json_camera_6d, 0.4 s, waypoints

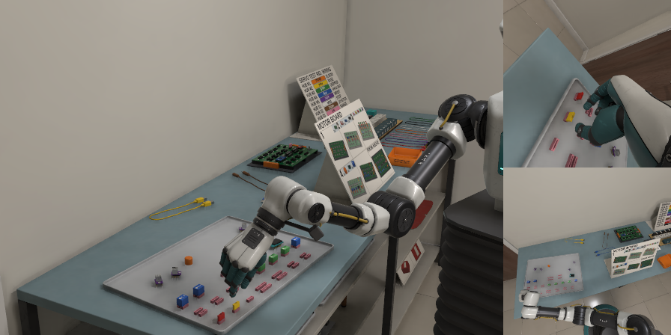R -26 259 1312, -27 84 48, -56 27 -78, 14, tips 15 27 125, 15 68 126, 6 44 75, -10 41 66, -21 39 59. Base. Camera 722, 0 -95 -31
{"arm": {"position": [-0.026, 0.259, 1.312], "rotation": [0.783, 0.480, -0.395, -0.560, 0.269, -0.783], "gripper": 0.014, "thumb": [0.015, 0.027, 0.125], "index": [0.015, 0.068, 0.126], "middle": [0.006, 0.044, 0.075], "ring": [-0.010, 0.041, 0.066], "little": [-0.021, 0.039, 0.059]}, "base": [0.000, 0.000, 0.000]}

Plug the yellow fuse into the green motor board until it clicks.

{"arm": {"position": [-0.023, 0.270, 1.312], "rotation": [0.775, 0.491, -0.398, -0.565, 0.259, -0.783], "gripper": 0.014, "thumb": [0.015, 0.026, 0.125], "index": [0.014, 0.068, 0.126], "middle": [0.006, 0.044, 0.074], "ring": [-0.010, 0.041, 0.065], "little": [-0.021, 0.039, 0.059]}, "base": [0.000, 0.000, 0.000]}
